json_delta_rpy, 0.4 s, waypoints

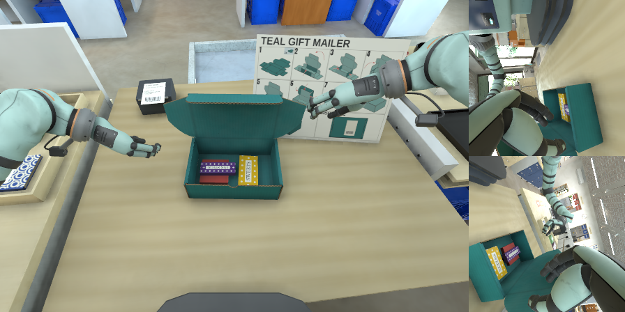R 500 -190 229, 35 27 -90, -14 96 23, 31, tips 13 18 104, 18 61 106, 3 61 105. L 473 202 158, 56 -40 -72, 56 83 -2, 31, tips 13 -18 104, 18 -61 105, 3 -61 105. Base. Head 0 45. Camera 146 0 548, 60 0 -80, 0 -100 0

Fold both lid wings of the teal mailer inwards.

{"right": {"position": {"x": 24.5, "y": -16.4, "z": -17.6}, "rotation": {"roll": -2.0, "pitch": -16.3, "yaw": 18.5}, "thumb": {"thumb_x": -0.1, "thumb_y": -0.7, "thumb_z": 0.2}, "index": {"index_x": -0.1, "index_y": 0.6, "index_z": 0.2}, "middle": {"middle_x": -0.7, "middle_y": 0.8, "middle_z": -0.5}}, "left": {"position": {"x": 40.6, "y": 3.9, "z": 18.5}, "rotation": {"roll": -1.7, "pitch": -5.6, "yaw": -10.4}, "thumb": {"thumb_x": 0.2, "thumb_y": -0.5, "thumb_z": 0.8}, "index": {"index_x": 0.0, "index_y": -0.1, "index_z": 0.0}, "middle": {"middle_x": 0.0, "middle_y": -0.1, "middle_z": 0.0}}}
